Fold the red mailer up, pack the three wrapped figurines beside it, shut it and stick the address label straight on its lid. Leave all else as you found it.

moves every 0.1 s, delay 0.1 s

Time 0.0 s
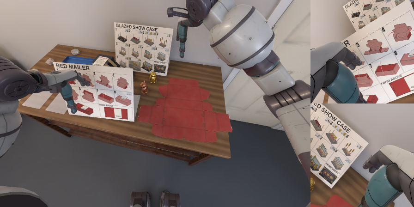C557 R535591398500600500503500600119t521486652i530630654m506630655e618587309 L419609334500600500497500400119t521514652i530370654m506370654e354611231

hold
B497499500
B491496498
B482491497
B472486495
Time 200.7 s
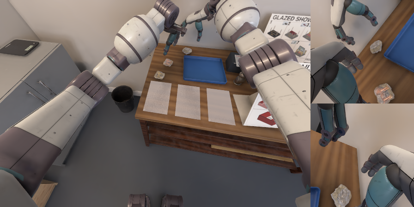C557 R563613459509599513420500560093t522501653i530615655m506616654e588566329 L525612427487599508451500413094t521500654i530386655m506385654e439592326

R495527496500506500500m500499500 L505527498
R495534496500508500500 L506534498t500499500
R496537497500506500500 L505536498t500494500i500504500m500503500e500513493
R497533499500504500500 L502533499t500499500i500501500m499500500
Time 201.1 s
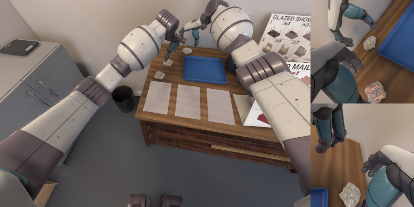C557 R561626457511599511426500567092t522502653i530614654m506614654e589575325 L527626426486599507451500413088t521496654i530388655m506388654e440598323

R499528501 L498527501t500497500i500501500m500501500
R501522502 L498522501t500502500i500498500m500499500
R502516501 L498515501
R501510501 L499510501
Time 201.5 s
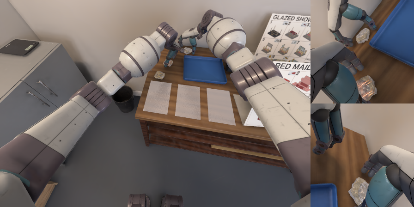C557 R561636458511599511427500569092t522502653i530614654m506614654e586578325 L527635426487599507451500413087t521495654i530388655m506388654e440601321

R500505500 L499505500
hold
hold
hold
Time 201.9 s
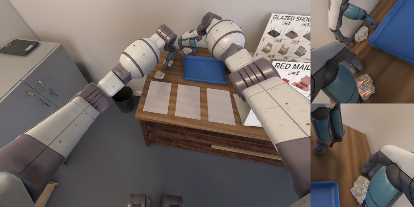C557 R561637458511599511427500569092t522502653i530614654m506614654e586578325 L526637426487599508451500413088t521496654i530388655m506388654e440602321

Rt500503500i500498500m500498500 Lm500502500
R500500500500500500500t500507500i500494500m500495500 Lt500498499i500503499m500505500
hold
Rt499506500i500494500m500495500 Lt500497500i500504500m500505500
Rt499505500i500494500m500495500 Lt500495500i500506500m500505500
Rt500505500i500494500m500495500 Lt500494500i500506500m500505500
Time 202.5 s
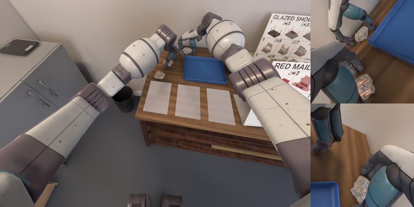C557 R561637458511599511427500569079t521509653i529608654m506609654e586578325 L526637426487599508451500413080t521493653i530391654m506394654e440602321

Rt500505500i500494500m500495500 Li500505500m500505500
Rt500505500i500494500m500495500 Lt500495500i500506500m500505500
Rt500504500i500495500m500495500 Lt500495500i500505500m500505500
Rt500504500i501495500m500495500 Li500505500m500505500
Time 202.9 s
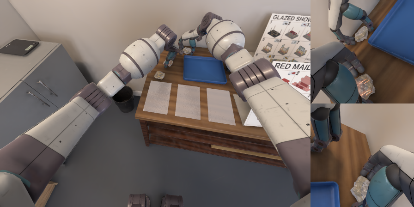C557 R561637458511599511427500569066t521515653i529602654m506602654e586578325 L526637426487599508451500413067t521487653i529399654m506400654e440602321

Rt500504500i501495500m500495500 Lt500496500i500505500m500505500
Rt500504500i500495500m500495500 Lt500496500i500505500m500505500
Rt500503500i500495500m500495500 Lt500496500i500505500m500505500
Rt500504500i500495500m500495500 Lt500501500i500504500m499500500
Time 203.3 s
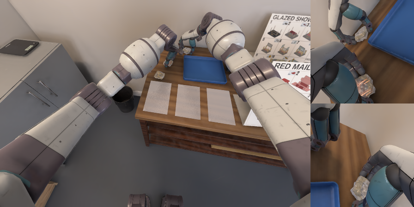C557 R561637458511599511427500569056t521520653i530597654m506596654e586578325 L526637426487599508451500413057t522483653i529405654m506405655e440602321

Ri500495500m500495500 Li500504500m500499500
Rt500499500i500495500m499500500 Li500504500
Ri500495500m500501500 Li500504500
Ri500495500 Li500504500
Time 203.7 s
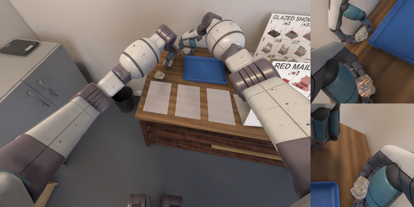C557 R561637458511599511427500569052t522520653i530592654m506594655e586578325 L526637426487599508451500413056t522484653i529410654m506405655e440602321

Ri500495500 Li500504500
Ri500495500 Li500504500
Ri500495500 Li500504500
Rt500503500i500498500m500499500 Lt500494500i500501500m500502500
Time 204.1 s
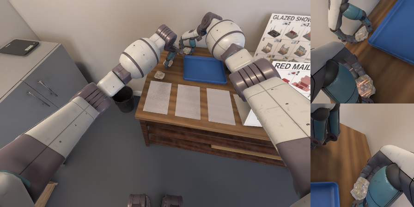C557 R561637458510599511427500569052t521519653i530588655m506595655e586578325 L526637426487599508451500413055t521485653i529414655m506405655e440602321

Rt500510499i500495499m500497499 Lt501486499i500504499m500504499
Rt501517498i500491498m500494499 Lt501480498i500508498m500506499
Rt501517497i500489497 Li500511497m500506498
Rt501517497i500487497m500493498 Lt501481497i500513497m500508498
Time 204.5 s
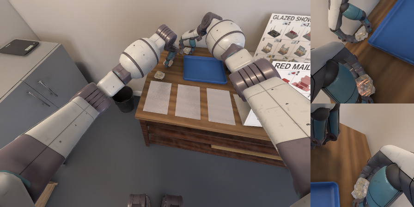C557 R561637458510599511427500569046t521523653i530587655m506593654e586578325 L526637426487599508451500413050t522480653i530414655m506406655e440602321

Rm500493498
Li500513497
Rm500493499
hold
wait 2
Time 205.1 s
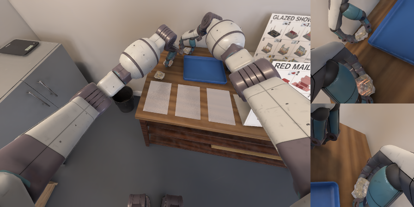C557 R561637458511599511427500569045t521523653i530586654m506592654e586578325 L526637426487599508451500413049t522480653i530415654m506406654e440602321

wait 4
R501499500 L501498500
R500495500 L501494500
R499487501 L502486499
R497478501 L502478497
R496467500e509488501 L499471494500501500500
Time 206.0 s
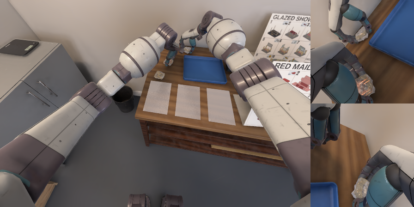C557 R561634458511599511427500569045t521523653i530585654m506592654e587577325 L527633426487599507451500413049t522480653i530415654m506406654e440600322

R495460499 L494469490500503500500
R495453499500499500500 L488470486501504500500
R494450498 L481474483501505501500
R495447498500498500500 L476478480500507501500e468497496
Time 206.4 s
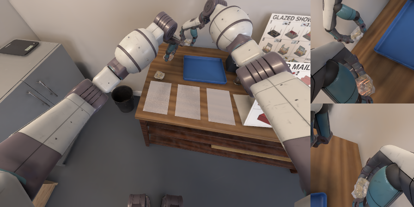C557 R558616458511599512427500568045t521523653i530585654m506592654e591571326 L524620421487599510447501415049t522480653i530415654m506406654e432599322

R497446497500498501500 L473480478500508500500
R497447496500497501500 L472482477500508500500
R497447496500497500500 L472483477500508500500
R497447497500498500500 L472482477500507500500
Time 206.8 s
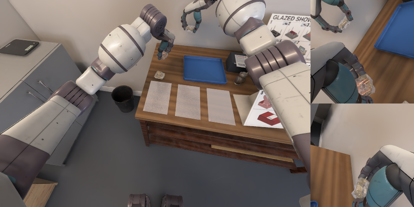C557 R557593456510599513424499565045t521523653i530585654m506592654e592561328 L512611412488598513437502422049t522480653i530415654m506406654e417599318

R497447497499498500500e500468505 L471482477500507500500
R497446496499497500500e498466506 L471482477500508501500
R498447495500497500500 L471481477500508501500
R497454491500498500500 L472482477500508500500
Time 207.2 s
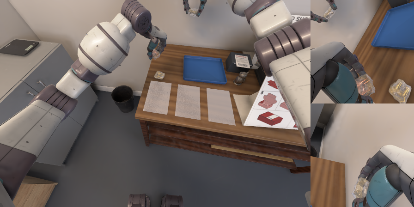C557 R556569455509599513422500562045t521523653i530585654m506592654e592548330 L500603402489598516429503430049t522480653i530415654m506406654e403597313

R498460485500498500500 L472482478500508500500
R499471476500498500500 L471482478500508500500
R499481467500497501500 L472482477500508500500
R500493457 L472483477500507501500
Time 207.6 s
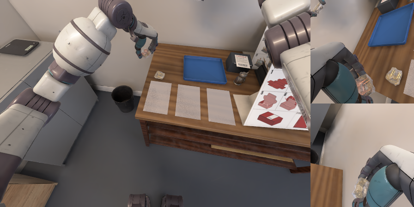C557 R555554446509599514420499560045t521523653i530585654m506592654e599548328 L488595392491598519421504439049t522480653i530415654m506406654e390595307

R501500451500498501500e539528478 L472482478500507501500
R501504447500498501500 L472482478500508500500
R500504446500497501500 L472481477500508500500
R499505446 L471482477500508500500
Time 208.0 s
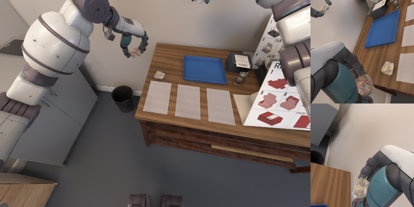C557 R554553425508598516418498557045t521523653i530585654m506592654e615560317 L476587382493597521414505449049t522480653i530415654m506406654e377591300

R499505446499498501500 L471482478500508500500
R500505447499497501500 L471482478500508500500
R500505447499497501500e528514474 L472482478500507501500
R500505446499498501500 L475484480500506501500
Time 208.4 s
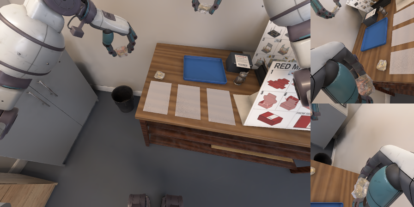C557 R554555402507598517416496554045t521523653i530585654m506592654e628568306 L464579373495597524409505460049t522480653i530415654m506406654e366586292

R500504446499498501500 L480486483500506500500e481487485
R500505447499497501500 L485490489500504500500
R500505449 L489494493500503500500
R500505454499498501500 L495498497
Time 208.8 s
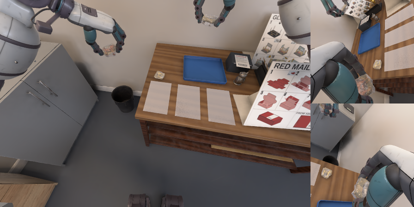C556 R554557379506598518414495551045t521523653i530585654m506592654e638573295 L456574366497597525406505466049t522480653i530415654m506406654e360583287

R500503462499498501500
R500503473
R500502482
R500502491
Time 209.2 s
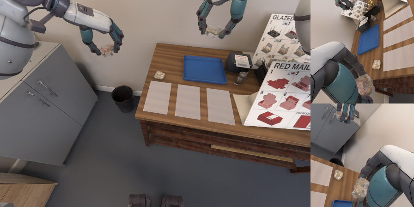C557 R554558364504598518413495550045t521523653i530585654m506592654e643575288 L455574366497597525406505468049t522480653i530415654m506406654e359582286

hold
R499500500
hold
hold
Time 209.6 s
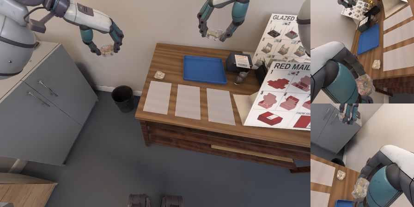C557 R554558362504598518413495550045t521523653i530585654m506592654e644575287 L455574366497597525406505467049t522480653i530415654m506406654e360582286

B500499500
B499498500
B499496500
B499494500
